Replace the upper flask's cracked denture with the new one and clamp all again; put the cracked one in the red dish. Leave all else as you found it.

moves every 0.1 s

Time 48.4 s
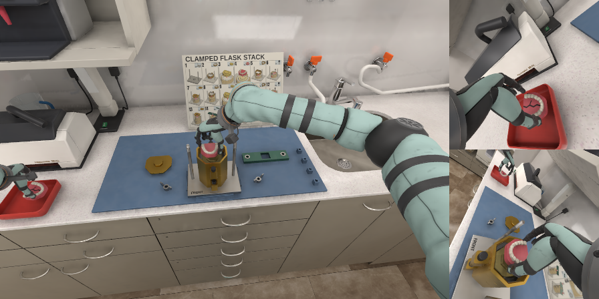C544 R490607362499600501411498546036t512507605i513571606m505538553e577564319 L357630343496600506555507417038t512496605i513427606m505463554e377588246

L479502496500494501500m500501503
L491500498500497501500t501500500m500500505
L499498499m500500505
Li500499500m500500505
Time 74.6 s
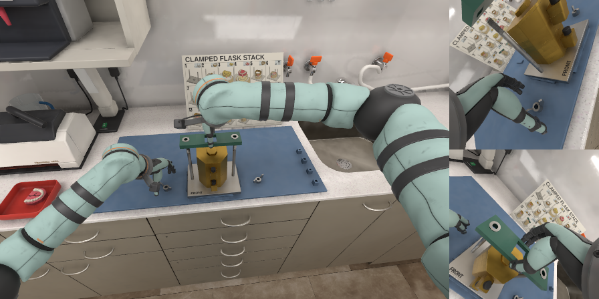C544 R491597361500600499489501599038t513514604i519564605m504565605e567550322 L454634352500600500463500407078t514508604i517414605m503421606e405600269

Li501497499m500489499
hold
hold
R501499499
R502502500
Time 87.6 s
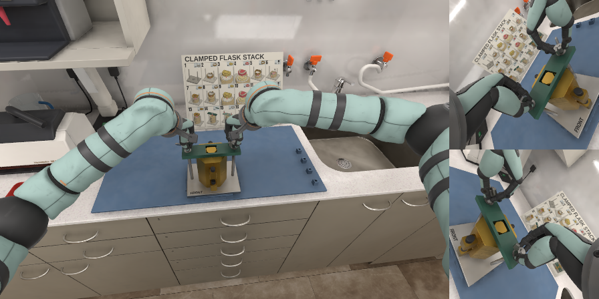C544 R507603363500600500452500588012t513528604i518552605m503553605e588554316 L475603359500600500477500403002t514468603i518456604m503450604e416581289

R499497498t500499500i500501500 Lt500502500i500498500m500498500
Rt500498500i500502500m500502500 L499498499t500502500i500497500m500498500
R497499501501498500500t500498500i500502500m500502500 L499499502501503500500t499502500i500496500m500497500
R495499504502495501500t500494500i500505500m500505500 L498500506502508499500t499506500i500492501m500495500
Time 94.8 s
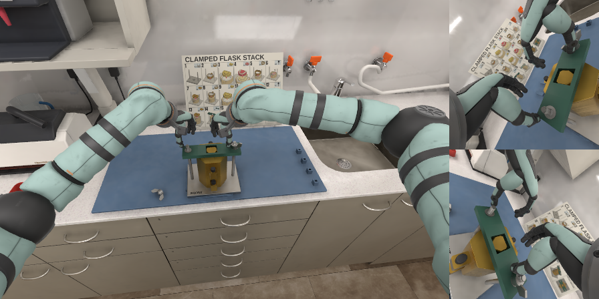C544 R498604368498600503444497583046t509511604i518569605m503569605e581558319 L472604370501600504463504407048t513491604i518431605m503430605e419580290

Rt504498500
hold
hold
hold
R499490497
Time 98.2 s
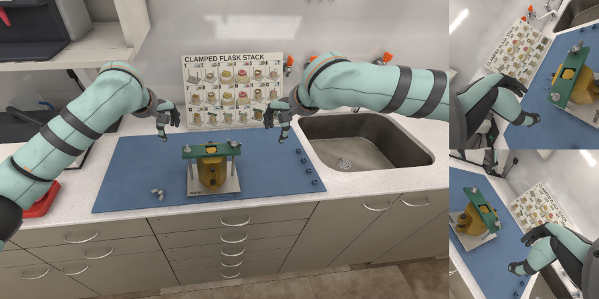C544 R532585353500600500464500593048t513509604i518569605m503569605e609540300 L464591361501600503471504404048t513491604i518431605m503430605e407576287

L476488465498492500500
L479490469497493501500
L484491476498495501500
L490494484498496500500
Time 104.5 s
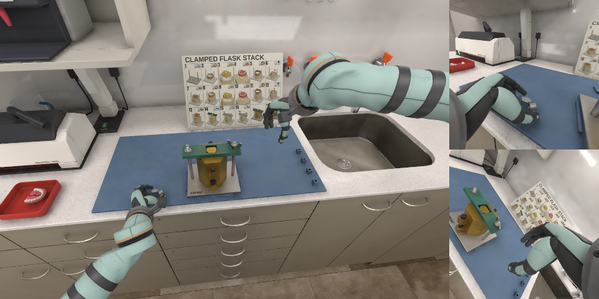C544 R532585354500600500464500593048t513509604i518569605m503569605e609541301 L448640346536561571584511448027t513488605i513434605m505463562e414623239

hold
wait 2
L500499499t500497500i500502500
Lt500495500i500505500
Lt500495500
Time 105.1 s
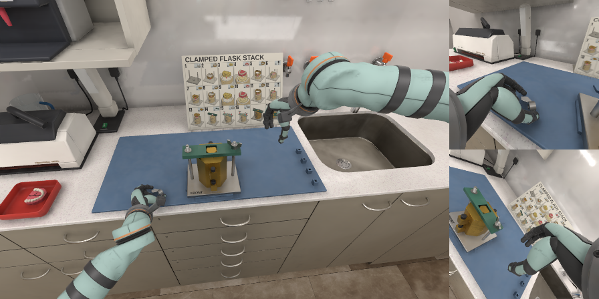C544 R532585354500600500464500593048t513509604i518569605m503569605e609541301 L448640346537562569584509447025t513486605i513435605m505463562e414623240

Lt500495500i500504500
Lt500496500i500504500
Lt500496500i500504500
Lt500496500i500504500
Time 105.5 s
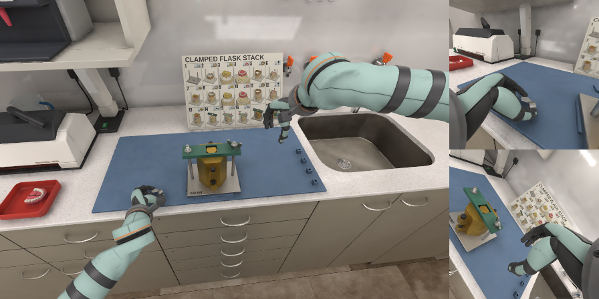C544 R532585354500600500464500593048t513509604i518569605m503569605e609541301 L448640346537562569584509447017t513481605i513440605m505463562e414623240

Lt500496499m500500499
Lt500494499i500505499m500500497
Lt500495499i500504499
Lt500494499i501506499m500500497
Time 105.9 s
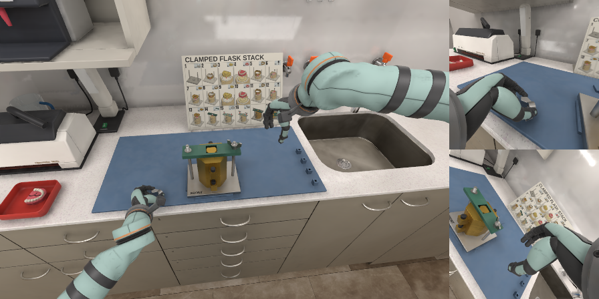C544 R532585354500600500464500593048t513509604i518569605m503569605e609541301 L448640346537562569584509447015t513480605i513441605m505463560e414623240

L499498499m500500497
L499497499e497499503
L500496499i500505499m500500497e497499503
L500495499
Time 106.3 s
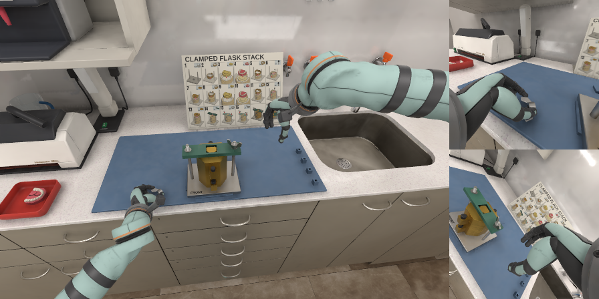C544 R532585354500600500464500593048t513509604i518569605m503569605e609541301 L448639346537562569584509447015t513479605i513442605m505463557e413623240

L500492499
L500491499
L500490499t500496499i500503499
L499490499t499503501i499497501m500502504
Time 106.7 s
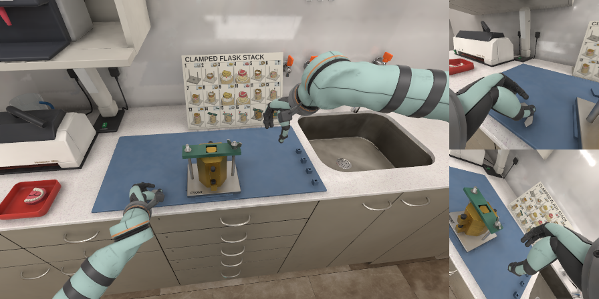C544 R532585354500600500464500593048t513509604i518569605m503569605e609541301 L448636346537562569584509447007t513474603i513446604m505463556e413623240

L499494499
hold
Lt500502500m500500502
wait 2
Lm500499501
Lm500499501
Lm500499502
Lt500505501i500494501m500499505
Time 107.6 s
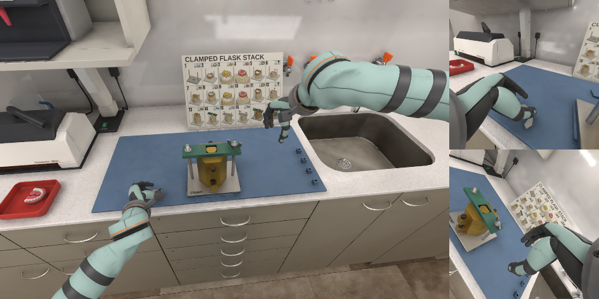C544 R532585354500600500464500593048t513509604i518569605m503569605e609541301 L448635346537562569584509447012t513478604i512442605m505465561e413622241

Lt500516502i500483502m499496522
Lt500523501i501476500m497470540
Lt501524499i504478498m496450538
Lt501517498i505485497m499451523
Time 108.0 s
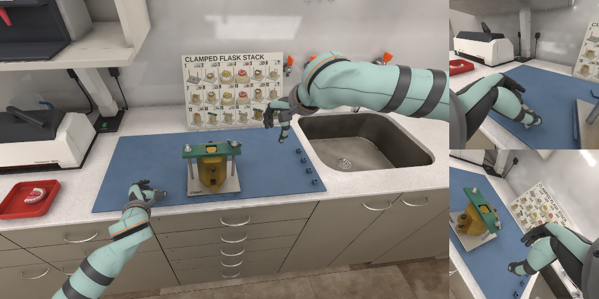C544 R532585354500600500464500593048t513509604i518569605m503569605e609541301 L448635346537562569584509447054t513498606i513420606m503443600e413622241

Lt500512497i504491498
Li502495499m502487500
Li501498500
Li501499500m500498500
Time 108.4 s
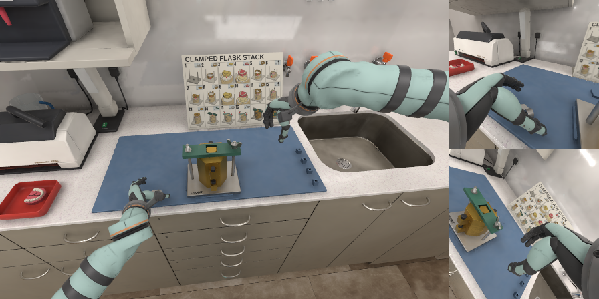C544 R532585354500600500464500593048t513509604i518569605m503569605e609541301 L448635346537562569584509447081t513509603i517411604m504411605e413622241

Lt500501500
hold
hold
L500497499500502502500t500490501i500504501m500504500
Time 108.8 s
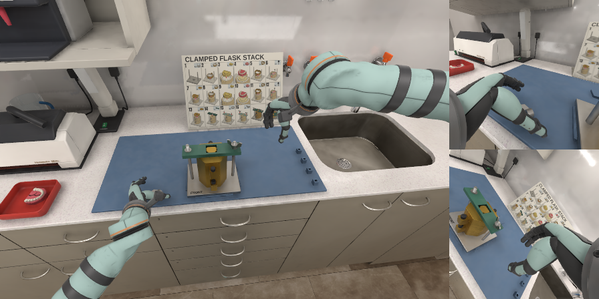C544 R532585354500600500464500593048t513509604i518569605m503569605e609541301 L448635346537562569584509446081t513511603i518411604m503411605e413622241

L500496499500505504500t500485501i500510501m500510500
L500495500500509506500t500485501i500512501m500511500
L499494500500512509500t500488500i500512500m500511500
L499493500500513510500t500489500i500511500m500512500
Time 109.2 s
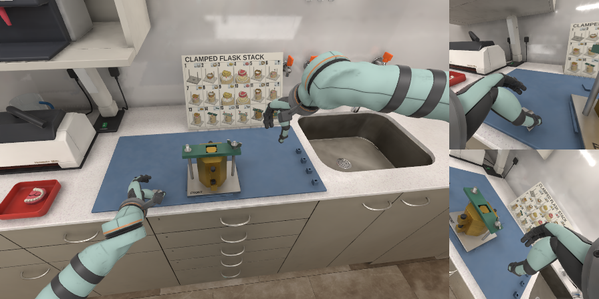C544 R532585354500600500464500593048t513509604i518569605m503569605e609541301 L448633346539567563573519435057t513494604i518425605m503423605e407619242

L500493500500514510500t500494500i500511500m500512500
L501494500500515511500t500496500i500501500m500501500e475480511
L501494501500515511500t500491500i500503500m500501500e475478512
L501494501500514510500t500498500i500503500m500503500e478478511
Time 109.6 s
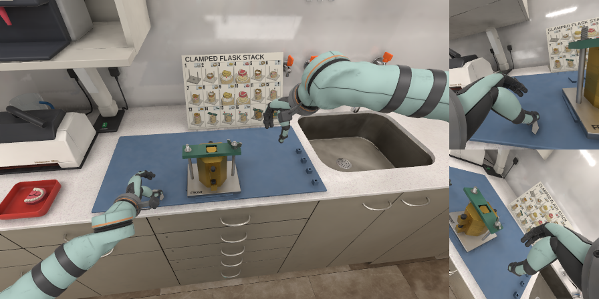C544 R532585354500600500464500593048t513509604i518569605m503569605e609541301 L449632347541573555556528422046t513488605i518430606m503429606e397611246

L500495500500514510500t500496500i500505500
L500496500500515511500t500502500i500502500m500502500
L501497500500515511500t500502500i500501500m500502500
L501497500500514510500
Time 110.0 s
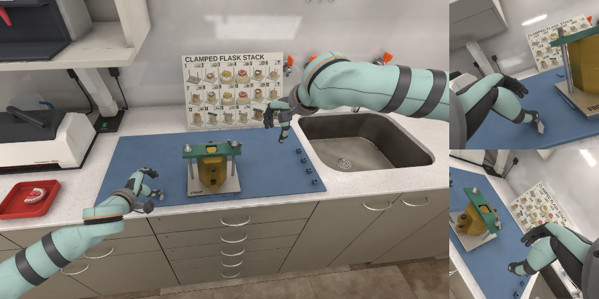C544 R532585354500600500464500593048t513509604i518569605m503569605e609541301 L449631347539579547532536412040t513486605i518434606m503433606e389602251

L501498500500514510500
L502499500500515511500
L501499501500515511500
L501499501500514510500
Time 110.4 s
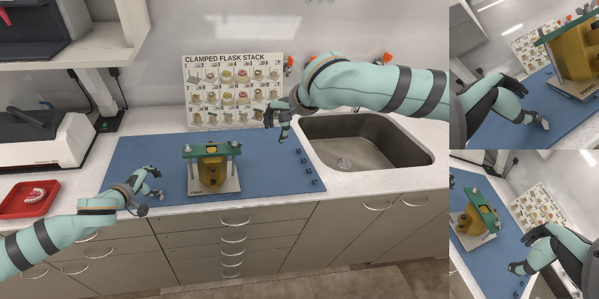C544 R532585354500600500464500593048t513509604i518569605m503569605e609541301 L449631348534586538502540408040t513487605i518434606m503434606e384592256

L502500500500514510500
L501501500500514511500
L501501500499514511500
L502501500499514511500
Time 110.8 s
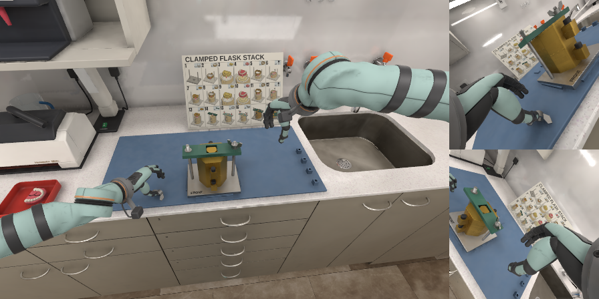C544 R532585354500600500464500593048t513509604i518569605m503569605e609541301 L450633348526591531476538411040t513487605i518434606m503434606e382582262

L502502500500514511500
L502502499500514510500e503472519
L501501499500512509500
L501500500499509507500
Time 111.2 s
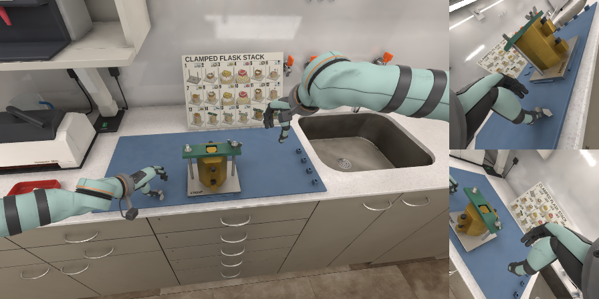C544 R532585354500600500464500593048t513509604i518569605m503569605e609540301 L450634348518594527454533417040t513487605i518434606m503434606e383571269

L501500499499506505500
L500499499500503502500
hold
hold
hold
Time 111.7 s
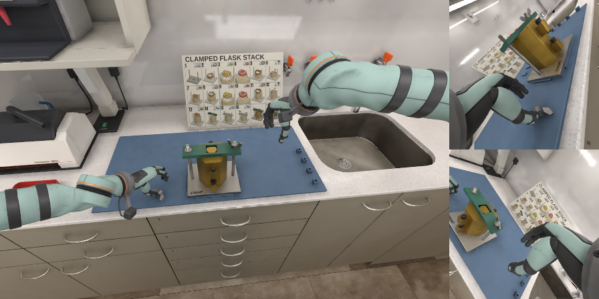C544 R532585353500600500464500593048t513509604i518569605m503569605e609540301 L450634348517595526450531419040t513487605i518434606m503434606e384568271

L500504499
L500509500
L501509500
L501507500
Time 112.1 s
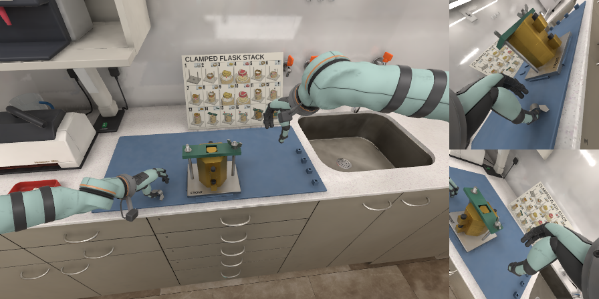C544 R532585354500600500464500593048t513509604i518569605m503569605e609540301 L451638348517595526450531419040t513487605i518434606m503434606e385570272

L501503502
L502501502
L503500502498500501500
L503499503496500503500
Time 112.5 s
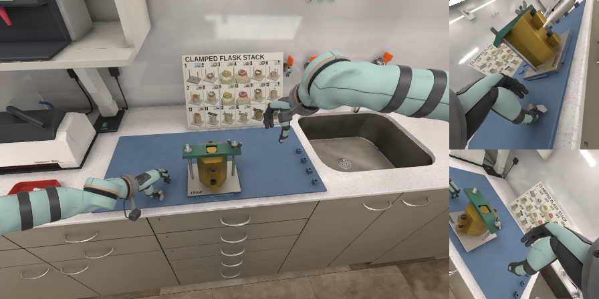C544 R532585354500600500464500593048t513509604i518569605m503569605e609540301 L451639350516595525450530419041t513487605i518434606m503434606e387570273

L504498504495500504500
L504497505493500504500
L504497506491500505500
L505497505491500506500
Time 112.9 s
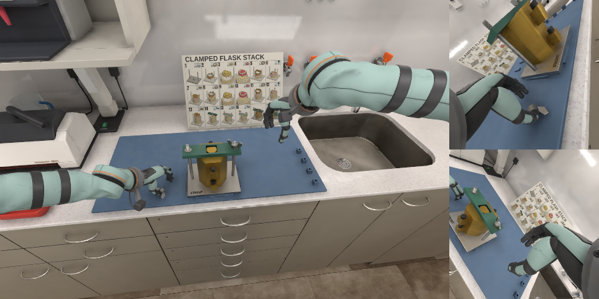C544 R532585354500600500464500593048t513509604i518569605m503569605e609540301 L453639352510598515448518417041t513487605i518434606m503434606e393560282

L504497505491500507500
L503497505491500506500
L503497504492499505500
L501496502495499504500
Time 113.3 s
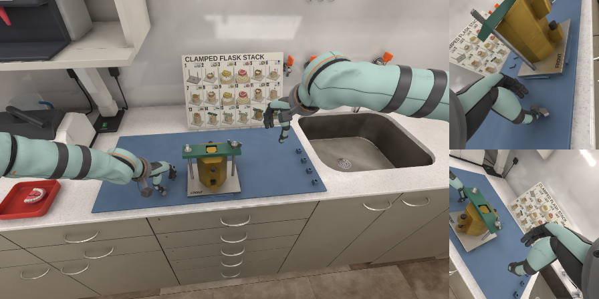C544 R532585353500600500464500593048t513509604i518569605m503569605e609540301 L454639354502600502447502415041t513487605i518434606m503434606e408545292

L500496500
hold
hold
hold
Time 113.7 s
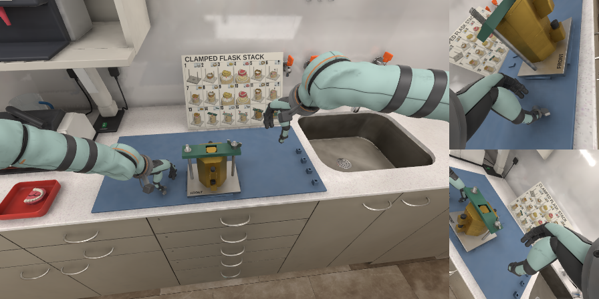C544 R532585353500600500464500593048t513509604i518569605m503569605e609540301 L454638354500600500448500415041t513487605i518434606m503434606e411542293

hold
hold
hold
L500499498
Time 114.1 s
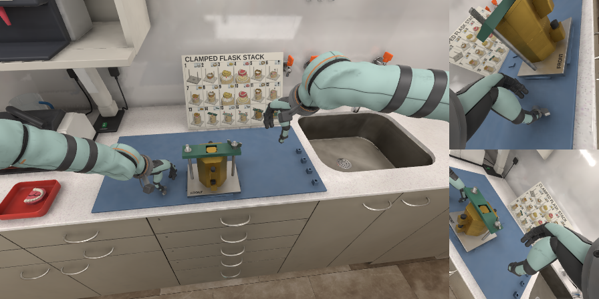C544 R532585353500600500464500593048t513509604i518569605m503569605e609540300 L454638354500600500447500415041t513487605i518434606m503434606e411542293

hold
hold
hold
L501499499
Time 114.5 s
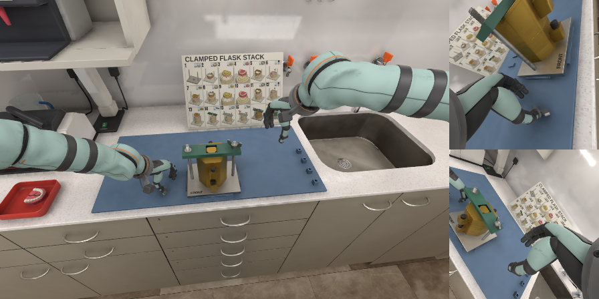C544 R532585353500600500464500593048t513509604i518569605m503569605e609540301 L454639354500600500447500415041t513487605i518434606m503434606e411542293

L502499500
L502498501
L502498502
L501498502
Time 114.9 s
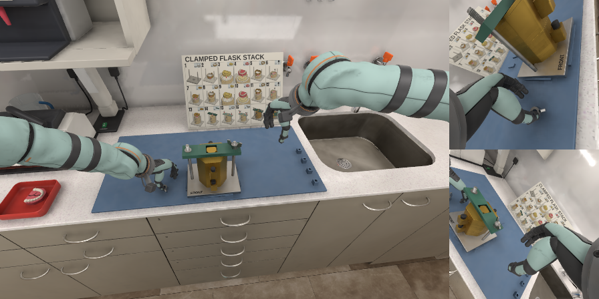C544 R532585353500600500464500593048t513509604i518569605m503569605e609540300 L455639355500600500447500415041t513487605i518434606m503434606e414542294

L501498502
L502498501
L502498501
hold
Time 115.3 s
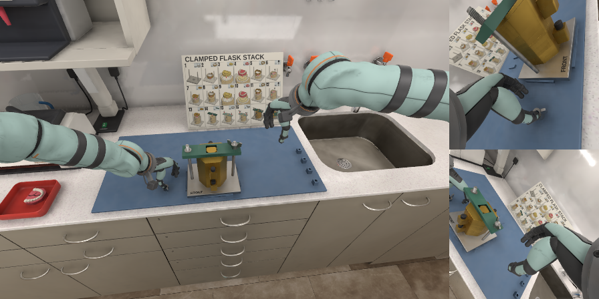C544 R532585353500600500464500593048t513509604i518569605m503569605e609540300 L456638357500600500448500415041t513487605i518434606m503434606e417541295

hold
hold
L499495497
L498491496
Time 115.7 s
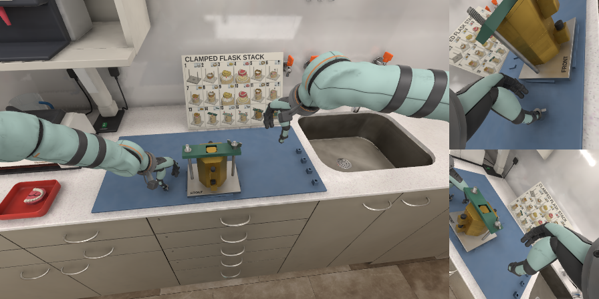C544 R532585353500600500464500593048t513509604i518569605m503569605e609540300 L456638357500600500447500415041t513487605i518434606m503434606e417540295

L497488494
L496488492
L497492494
hold
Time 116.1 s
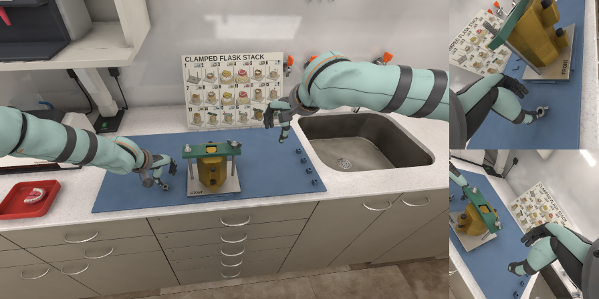C544 R532585353500600500464500593048t513509604i518569605m503569605e609540301 L455634355500600500447500415041t513487605i518434606m503434606e414537293

hold
hold
hold
Le494507499
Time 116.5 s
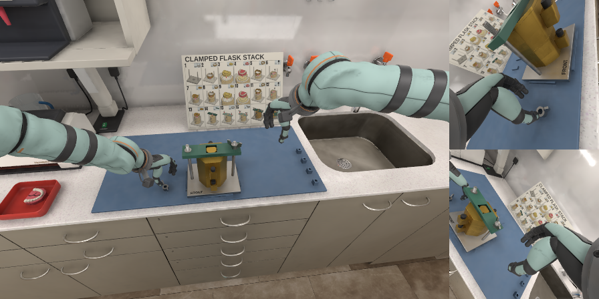C544 R532585353500600500464500593048t513509604i518569605m503569605e609540300 L455634355500600500447500415041t513487605i518434606m503434606e414536293

Le484515496
Le476523492
Le474530490
L500499498e475536488
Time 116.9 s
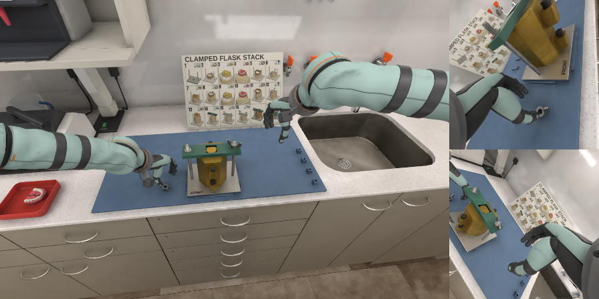C544 R532585353500600500464500593048t513509604i518569605m503569605e609540301 L455634355500600500448500415041t513487605i518434606m503434606e404546290

Le479538487
Le483540487
Le488540487
Le493543486
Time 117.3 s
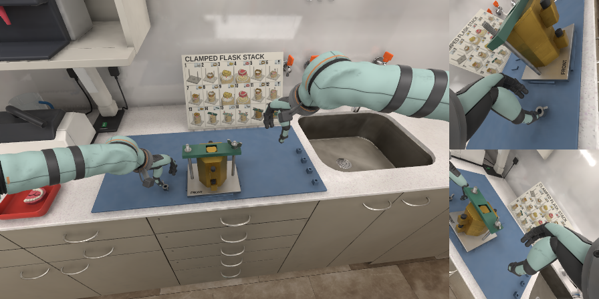C544 R532585353500600500464500593048t513509604i518569605m503569605e609540300 L455633355500600500447500415041t513487605i518434606m503434606e397563284

L500498499e498544486
Le503544486
Le508544486
L500498499e512541487
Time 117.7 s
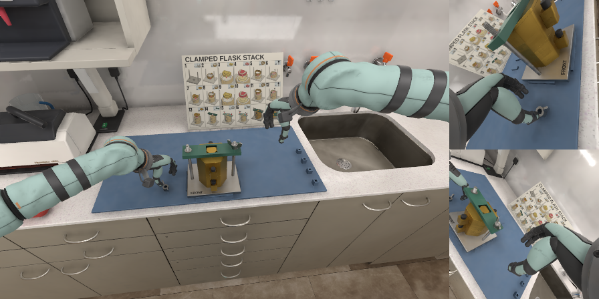C544 R532585353500600500464500593048t513509604i518569605m503569605e609540301 L455634355500600499447500415041t513487605i518434606m503434606e397582278

L499499499e510527492
hold
hold
hold
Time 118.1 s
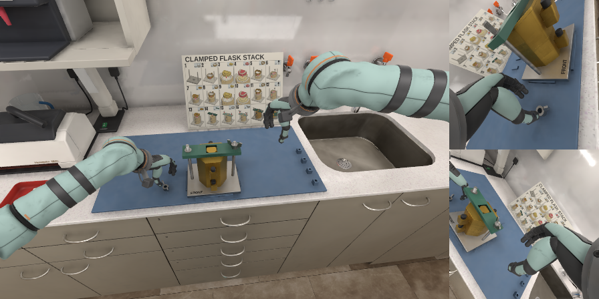C544 R532585353500600500464500593048t513509604i518569605m503569605e609540301 L455634355500600500447500415041t513487605i518434606m503434606e399589276

L500498498500503500500t500498500i500503500m500503500
L499498497500507500500i500502500m500501500
L498499496501512500500t500493499i500505499m500503499
L498500495501515500500t500496500i500503500m500503500
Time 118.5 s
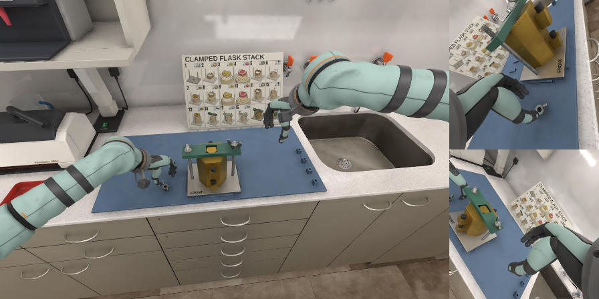C544 R532585353500600500464500593048t513509604i518569605m503569605e609540301 L454634354500600500439500421036t513485604i518437605m503436605e399588276

L498502494500517500500t500495499i500504499m500503499
L497503494500517500500t500500501i500501500m500502500
L498507495500514500500t500497500i500503500
L499511497499509500500t500501500i500499500
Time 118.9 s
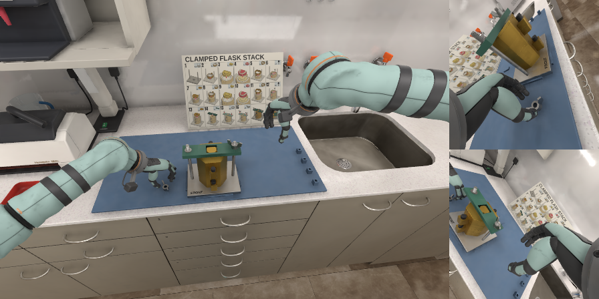C544 R532585353500600500464500593048t513509604i518569605m503569605e609540301 L453636353500600501423500436030t513482604i518440605m504439605e399589276

L499512498t500501500i500499500
L499511498500501500500
L500506498
hold
